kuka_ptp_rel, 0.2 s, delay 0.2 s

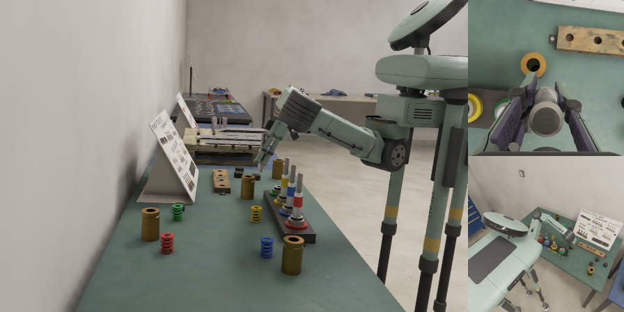R joints -29 110 73 132 -92 -97 -109, 577 -213 144, 43 3 -90, 9 -100 1, 24. Torso joints 605. Base. Camera 806 1280 485, -9 -97 -22, -100 8 5

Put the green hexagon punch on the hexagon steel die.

PTP_REL {A1 -3.00, A2 -0.57, A3 -0.38, A4 4.41, A5 -0.93, A6 -0.15, A7 -5.60}
GRIP(0.0)
SET_torso({t1 1.5})
